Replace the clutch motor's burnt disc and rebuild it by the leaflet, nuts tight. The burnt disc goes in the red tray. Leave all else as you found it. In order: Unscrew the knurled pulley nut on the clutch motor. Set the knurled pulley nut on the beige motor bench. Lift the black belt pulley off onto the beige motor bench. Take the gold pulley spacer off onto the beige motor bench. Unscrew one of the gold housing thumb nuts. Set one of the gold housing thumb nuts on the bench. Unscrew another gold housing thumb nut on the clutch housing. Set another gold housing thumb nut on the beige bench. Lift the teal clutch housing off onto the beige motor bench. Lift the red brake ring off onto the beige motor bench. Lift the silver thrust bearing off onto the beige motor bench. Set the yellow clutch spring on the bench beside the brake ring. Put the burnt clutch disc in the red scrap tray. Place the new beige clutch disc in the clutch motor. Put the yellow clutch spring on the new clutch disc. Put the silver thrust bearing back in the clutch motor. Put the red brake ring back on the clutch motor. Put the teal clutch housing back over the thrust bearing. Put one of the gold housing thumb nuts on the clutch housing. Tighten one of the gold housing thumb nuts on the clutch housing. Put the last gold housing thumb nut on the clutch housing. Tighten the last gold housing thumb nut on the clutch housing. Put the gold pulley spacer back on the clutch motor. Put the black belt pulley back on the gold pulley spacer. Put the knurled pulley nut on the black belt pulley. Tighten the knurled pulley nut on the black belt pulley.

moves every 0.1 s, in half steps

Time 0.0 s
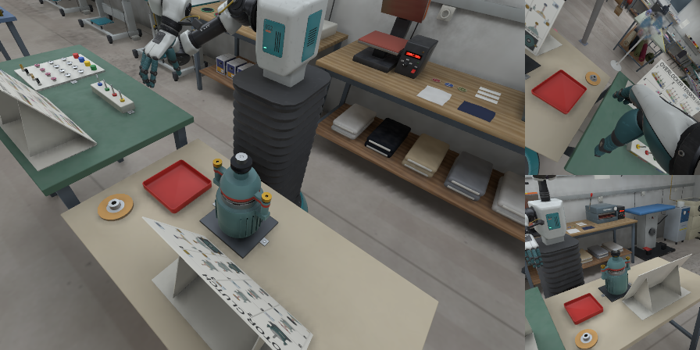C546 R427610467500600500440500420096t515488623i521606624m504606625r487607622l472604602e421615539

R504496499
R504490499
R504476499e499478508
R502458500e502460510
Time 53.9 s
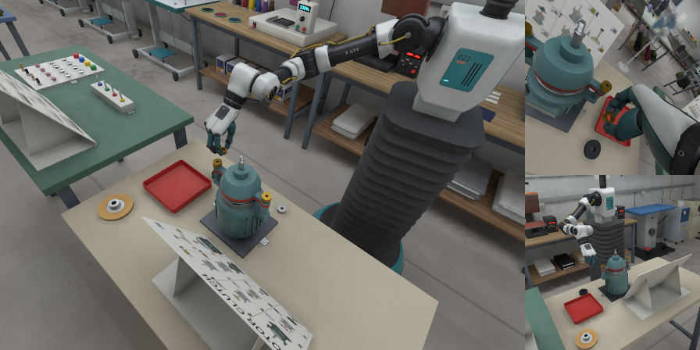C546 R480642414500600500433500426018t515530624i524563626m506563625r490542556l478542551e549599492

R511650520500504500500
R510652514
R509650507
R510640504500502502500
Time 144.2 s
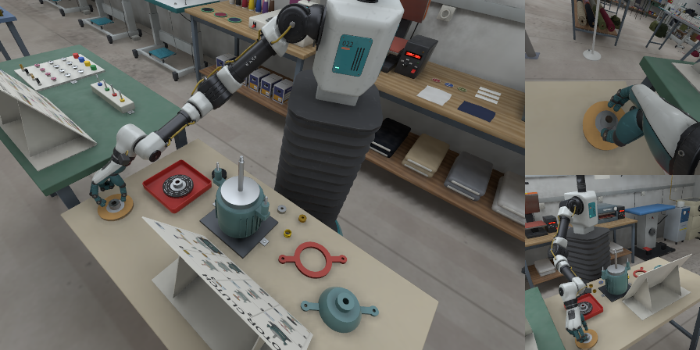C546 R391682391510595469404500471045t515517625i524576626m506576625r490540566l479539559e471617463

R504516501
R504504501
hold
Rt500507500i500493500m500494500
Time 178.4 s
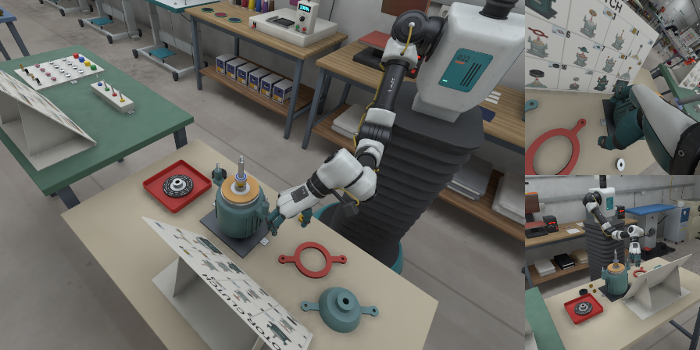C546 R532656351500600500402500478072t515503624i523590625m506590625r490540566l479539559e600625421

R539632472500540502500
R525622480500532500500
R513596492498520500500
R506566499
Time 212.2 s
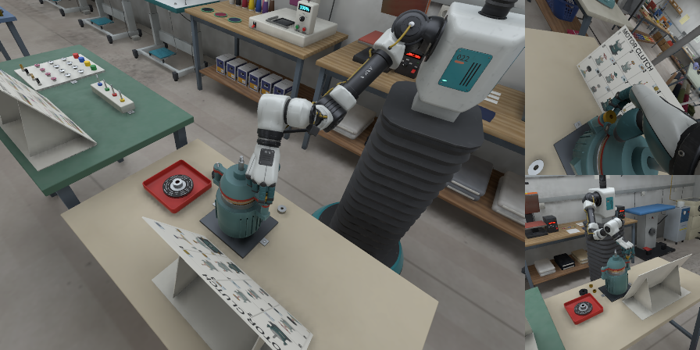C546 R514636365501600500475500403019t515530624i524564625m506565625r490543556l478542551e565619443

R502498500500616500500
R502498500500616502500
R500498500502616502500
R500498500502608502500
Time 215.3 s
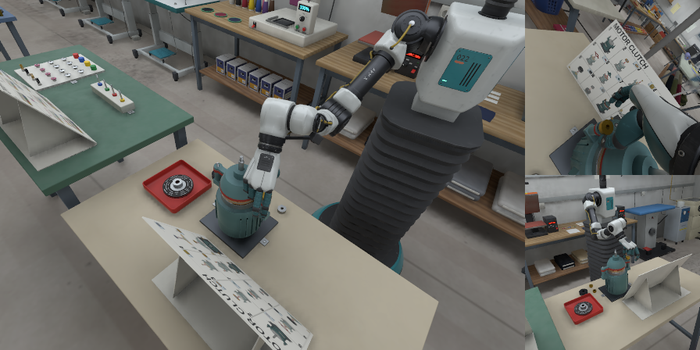C546 R513636360500600500473500404069t515505624i524588625m506588625r490540566l479539559e568618436

hold
R511496483
R515496468
R512496459t500501500
R504496460
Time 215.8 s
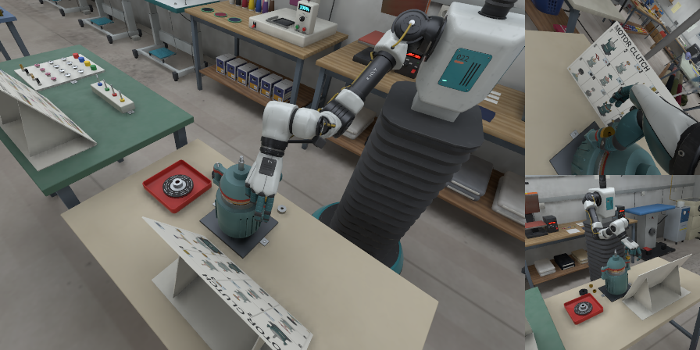C546 R514636356500600501473501404075t515499624i524588625m506588625r490540566l479539559e570617432

R491496464t500508500
R480496473t497510500
R472496487t495510500
R469496503t493507500
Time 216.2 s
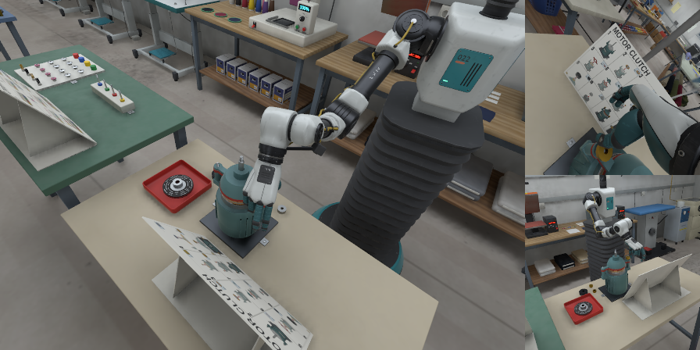C546 R513636350500600500473500404068t520506624i524588625m506588625r490540566l479539559e570613427

R475494520t492503500
R485496530t494499500
R501496535t496496500
R513498534t498493500
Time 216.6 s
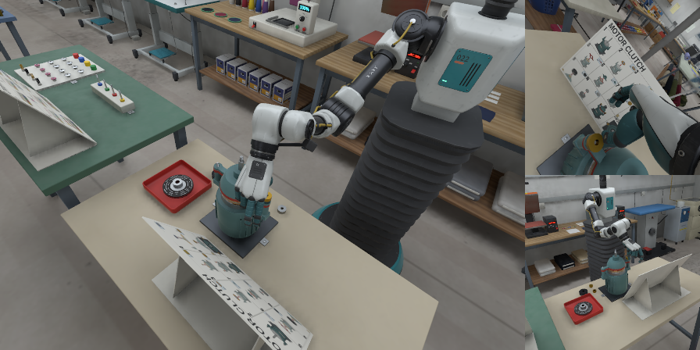C546 R508636354499600500473500404059t511515624i524588625m506588625r490540566l479539559e567613430

R524498528t501490501
R532498517t504488501
R534498501500500498500t508488501
R533498485t511492500
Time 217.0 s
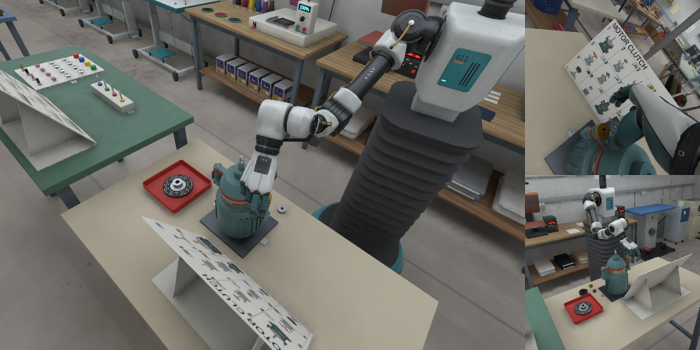C546 R511636358499600500474500404068t506505624i524588625m506588625r490540566l479539559e568617434

R523498471t512497500
R510498463t511503501
R493496465t507506501
R482496473t502509501
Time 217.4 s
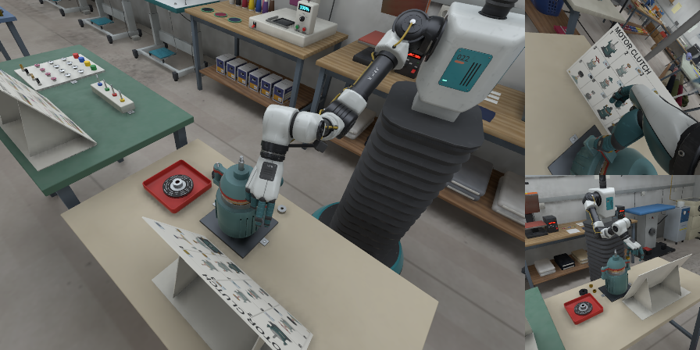C546 R514636352500600500474500404077t522497624i524588625m506588625r490540566l479539559e571615429

R473496490t497510500
R471496504t495507500
R477494519t492505500
R485496530t490501500
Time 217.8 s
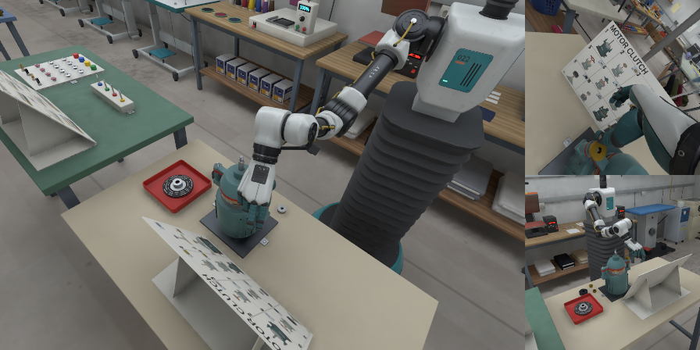C546 R510636351500600500473500404064t524509624i524588625m506588625r490540566l479539559e568612427

R498498536t490497500
R510500538t491492499
R524500530t494487500
R533500519t499483500
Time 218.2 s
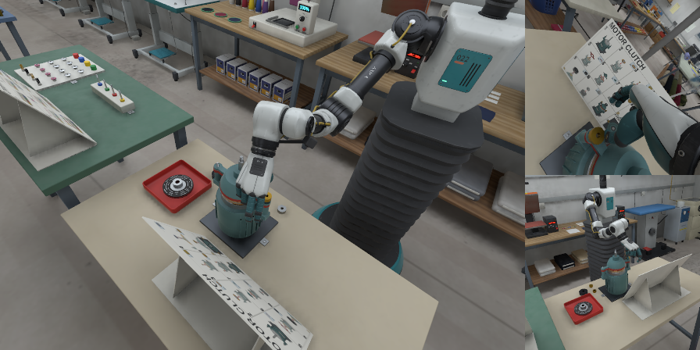C546 R509636357500600500473500404058t508515623i524588625m506588625r490540566l479539559e567615433

R536500502t504484500
R535498485t509489500
R523496471t511495500
R511496465t511500501
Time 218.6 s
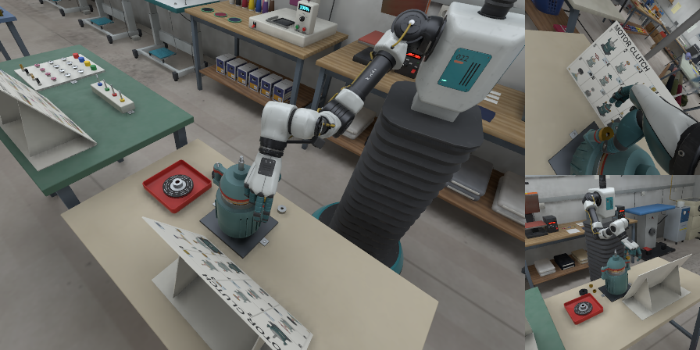C546 R514636356500600501474501404078t510495623i524588625m506588625r490540566l479539559e570617432

R495496465t509505501
R484496471t503509501
R474496486t498510501
R471496502t494510500
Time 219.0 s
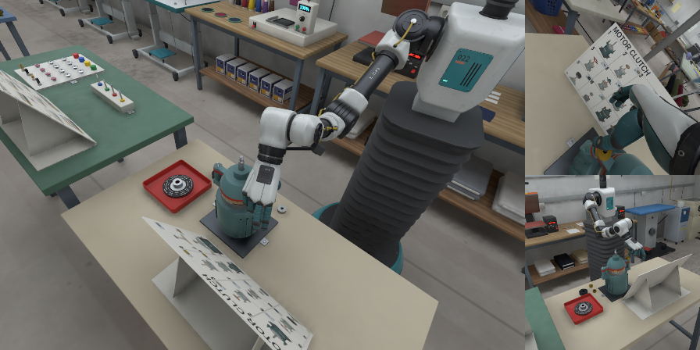C546 R512636350501600500473500404073t524500624i524588625m506588625r490540566l479539559e570613427

R475496520t492508500
R483498532t489504500
R496498536t489499500
R510500538t490493500
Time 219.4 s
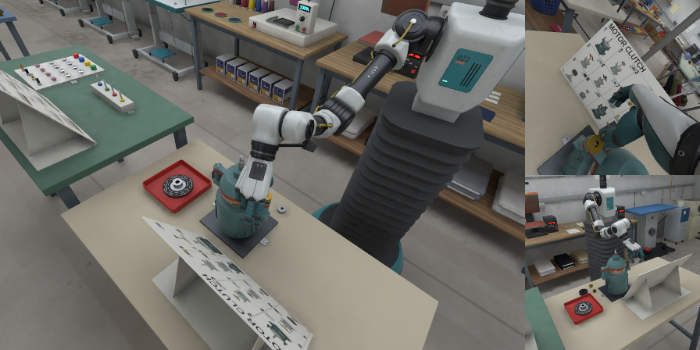C546 R508636353500600500473500404056t516517624i524588625m506588625r490540566l479539559e567613430

R524500530t493488500
R533500519t499485500
R536500502t504485500
R534498487t509489500
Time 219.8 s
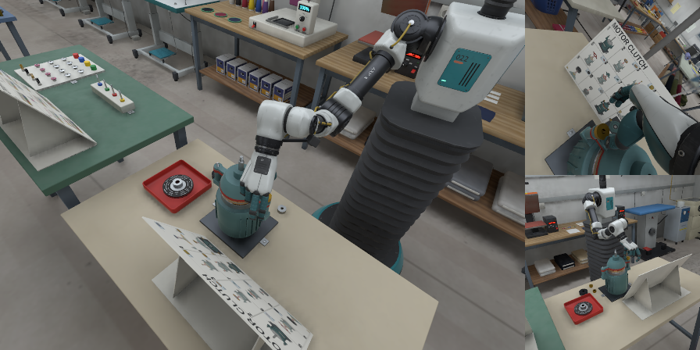C546 R512636358500600500474500404069t504504623i524588625m506588625r490540566l479539559e568617434

Rt511495501
R514496488t512500501
Rt510504501
Rt507506501
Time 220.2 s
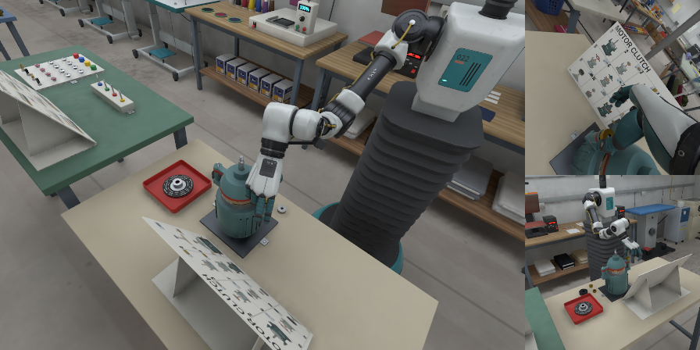C546 R515636356500600500474500404076t516497624i524588625m506588625r490540566l479539559e570617432

Rt504507500
Rt500508500
R503496496t498507500
R501496492t496506500
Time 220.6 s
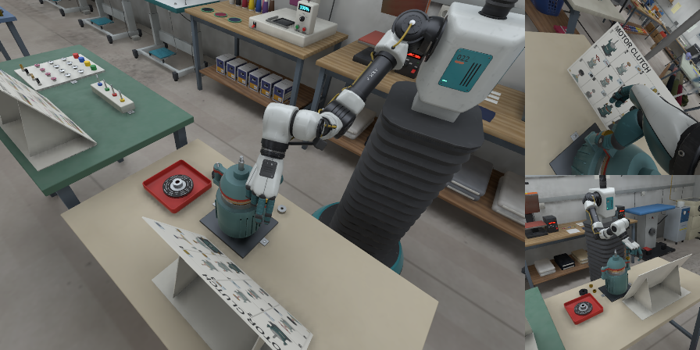C546 R515636355500600500473500404071t521503624i524588625m506588625r490540566l479539559e570617432

R502496488t495506501
R500496486t494506501
R498496488t493507501
R494496487t492508500
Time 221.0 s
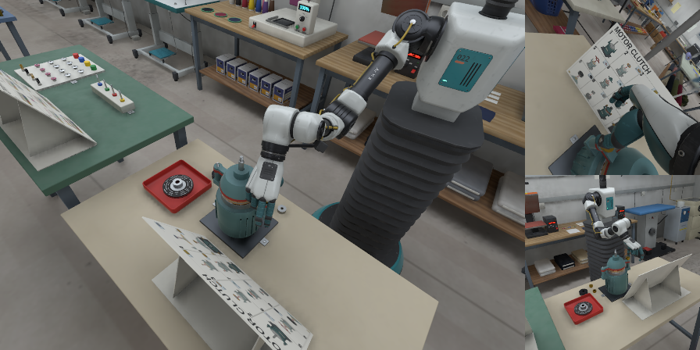C546 R515636353500600500473500404070t520504625i524588625m506588625r490540566l479539559e571616430

R494498489t492507500
R491496491t491505499
R489496494t491503499
R486496498t491501499
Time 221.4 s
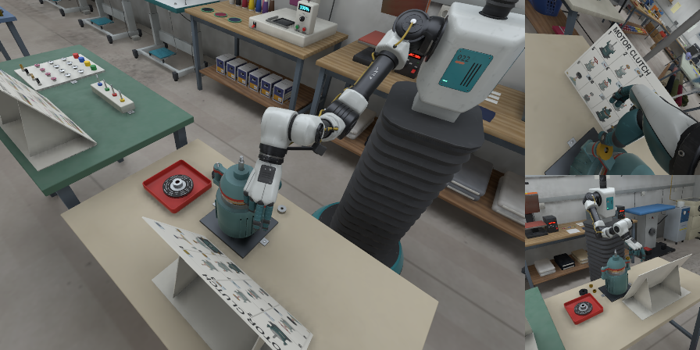C546 R513636351500600500473500404062t515511624i524588625m506588625r490540566l479539559e570614428

R488498500t494498500
R490496502t496496500
R491496505t498494500
R493496509t500494500
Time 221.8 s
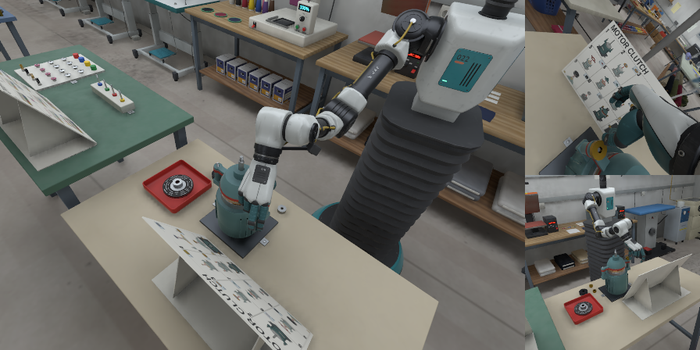C546 R510636351500600500473500404063t509510624i524588625m506588625r490540566l479539559e569612427

R495496509t502494500
R494496511t503493500
R498498514t503492500
R499498518t503491500
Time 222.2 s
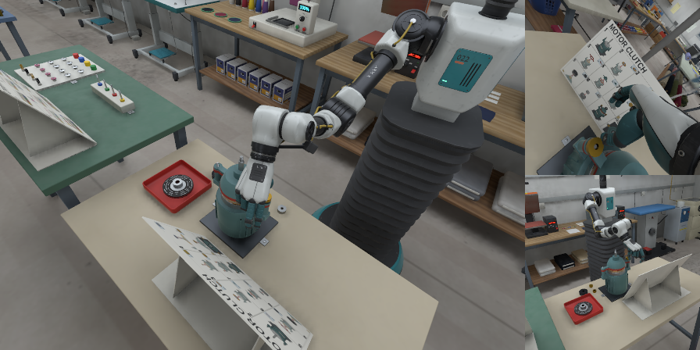C546 R509636352500600500473500404063t513511625i524588625m506588625r490540566l479539559e568612428

R503498521t502490499
R505500521t502487499
R509500520t502484499
R504496499500500500500t502481499
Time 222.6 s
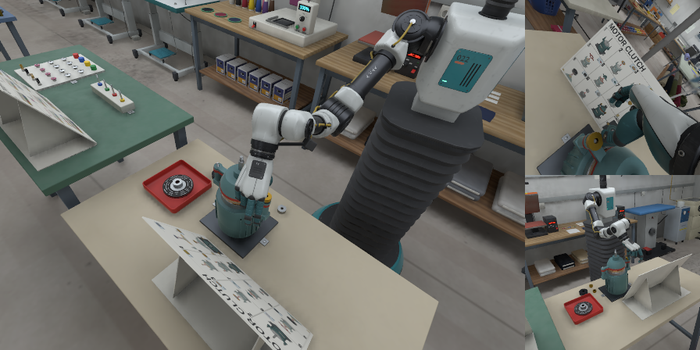C546 R508636354500600499474499404057t514516624i524588625m506588625r490540566l479539559e567613431

Rt503478498
Rt503476498
Rt504479498
Rt505479498
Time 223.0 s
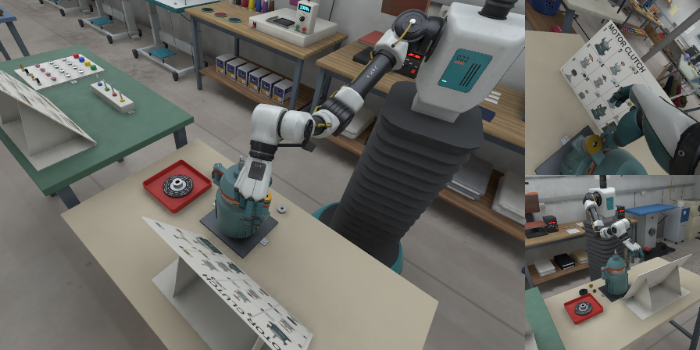C546 R508636353500600499474499404064t513509624i524588625m506588625r490540566l479539559e567612429

Rt505479497
R506496499t506480497
R504496484t507480497
R505488479t503501500i500487500m500488500
